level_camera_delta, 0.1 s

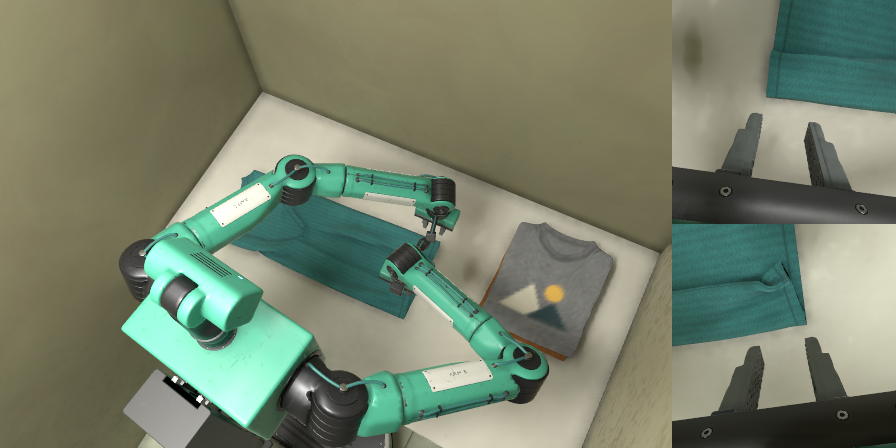R -37 1631 583, -8 100 4, 89 9 -45, 37. L 63 1630 758, -8 100 4, -89 -9 45, 38. Base. Camera 1792, -12 89 43, 99 13 0

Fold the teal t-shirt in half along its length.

R500520500 L500519499
